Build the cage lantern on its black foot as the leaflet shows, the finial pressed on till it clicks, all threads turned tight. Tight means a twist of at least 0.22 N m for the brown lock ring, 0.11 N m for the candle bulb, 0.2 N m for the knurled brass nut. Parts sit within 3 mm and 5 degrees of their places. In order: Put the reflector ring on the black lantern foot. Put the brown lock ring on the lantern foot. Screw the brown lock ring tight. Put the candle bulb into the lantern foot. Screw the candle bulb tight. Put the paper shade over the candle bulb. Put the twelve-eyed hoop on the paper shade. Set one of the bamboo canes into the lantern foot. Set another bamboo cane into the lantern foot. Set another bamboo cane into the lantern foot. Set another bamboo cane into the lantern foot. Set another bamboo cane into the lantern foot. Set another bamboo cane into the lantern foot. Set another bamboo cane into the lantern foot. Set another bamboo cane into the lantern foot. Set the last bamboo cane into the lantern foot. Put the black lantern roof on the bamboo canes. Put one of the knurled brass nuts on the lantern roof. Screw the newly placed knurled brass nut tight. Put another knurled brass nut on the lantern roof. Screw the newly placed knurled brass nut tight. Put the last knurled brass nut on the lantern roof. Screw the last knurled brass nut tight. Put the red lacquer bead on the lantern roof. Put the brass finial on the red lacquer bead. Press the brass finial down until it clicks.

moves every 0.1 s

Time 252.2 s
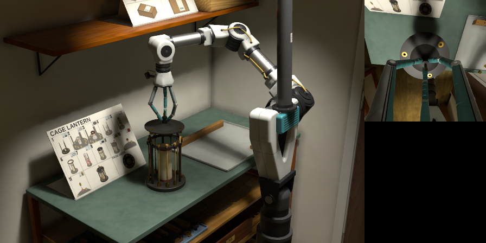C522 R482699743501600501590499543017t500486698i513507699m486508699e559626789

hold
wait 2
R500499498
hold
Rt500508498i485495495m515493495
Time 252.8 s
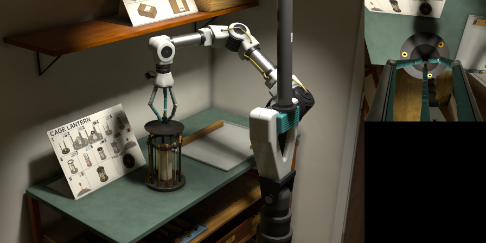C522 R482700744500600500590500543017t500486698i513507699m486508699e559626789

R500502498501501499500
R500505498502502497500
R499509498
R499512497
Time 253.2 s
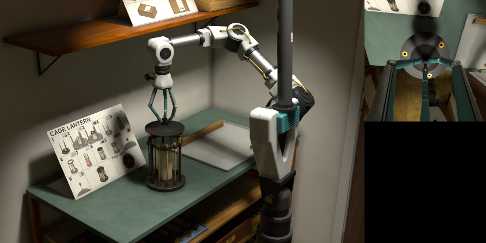C522 R482702744502600502591497541017t500486699i512508699m486508700e557626788

R500517498
R501520498
R501520499
R500517498
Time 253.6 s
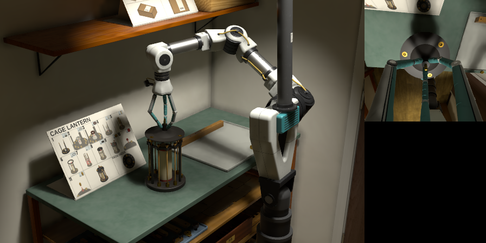C522 R482708743503600502591496541017t500486699i513508699m486508700e556629789

R500511498
hold
hold
hold
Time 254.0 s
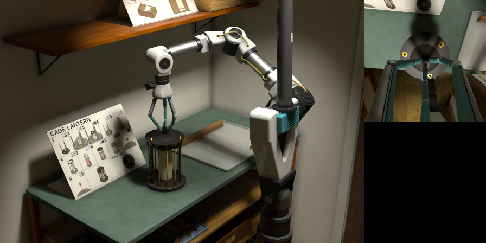C522 R482711743503600502591497541019t500486699i514508700m485509700e555630789

Rt500504499i493497498m508497498
R501499499t500501500i499500500m500500501
Rt500499500i501501500m499500500
Rt500498500i501501500m499501500
Ri502501499m498501499
R500497498t500498500i502501500m498502500
R500488498t500493500i506503500m495503500
R500476498e505490496
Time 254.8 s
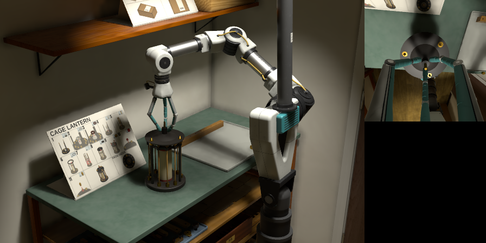C522 R482710743503600502591497541027t500481699i517510699m482511700e555630789

R503461500e509484495
R509452503e515481498
R525465513500501500500e527485512
R541487523500502501500
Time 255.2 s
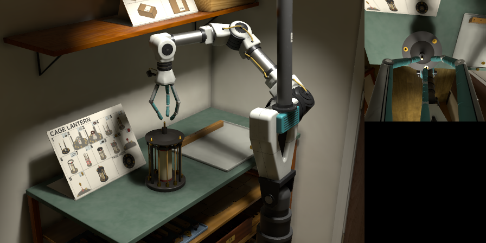C522 R484698745503600502591497541034t500477699i520512699m479512700e560624788

R555513532501503501500
R561527536501503501500
R564535536501503501500
R565537536500503501500e562517542
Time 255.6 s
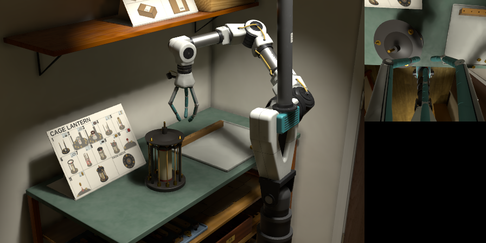C522 R503704756501600503593498538034t500477699i520512699m479512700e578626802

R565538536500503501500
R565538536501503501500
R564538535501503501500
R564538535501503501500e571531527
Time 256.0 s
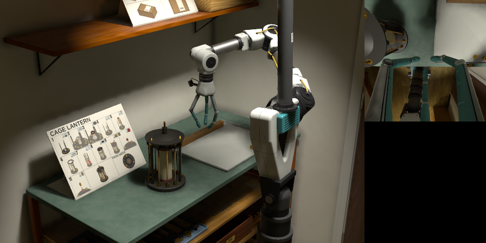C522 R525717768499600503594500535034t500477699i520512699m479512700e599633814

R564538535501503501500
R564537535501503501500
R564537535501503501500
R565537536
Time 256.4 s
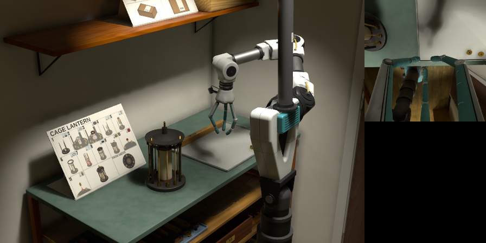C522 R548731782497600504595502531034t500477699i520512699m479512700e625646820

R565538535501503501500
R565537535501503501500
R565537535501503501500
R565537535501503501500
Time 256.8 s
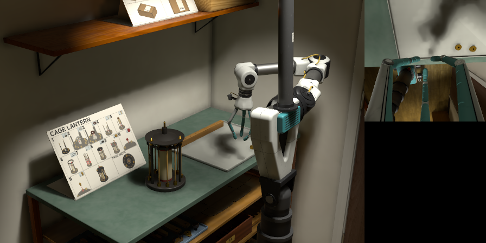C522 R570744794495600504596504528034t500477699i520512699m479512700e655667817

R564537535501503501500
R562536533501503500500
R555531529501503500500
R546526524501503500500e546544448
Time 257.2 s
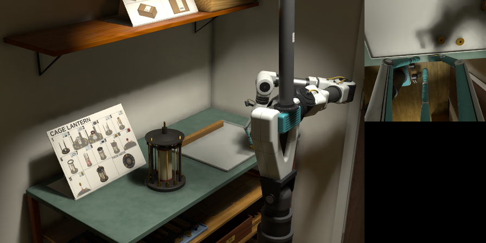C522 R590756805494600504597505525034t500477699i520512699m479512700e680689800

R534519517e532532459
R523513511
R513506506
hold
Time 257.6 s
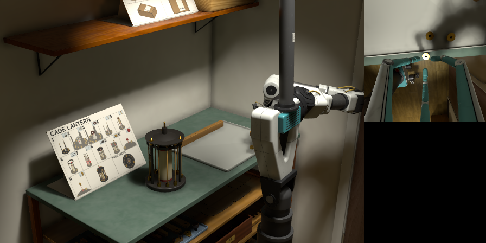C522 R597760809493600505597505524034t500477699i520512699m479512700e688698789

hold
hold
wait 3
R498499499
hold
